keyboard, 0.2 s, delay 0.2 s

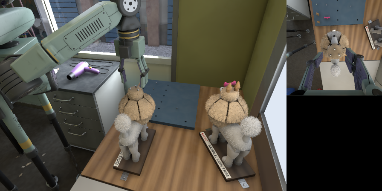R -55 319 553, 0 100 -1, 94 0 -35, 66. Base. Camera 631, -4 57 82, 100 7 0

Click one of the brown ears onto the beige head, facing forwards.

> a10 f9 w26 e14 x34
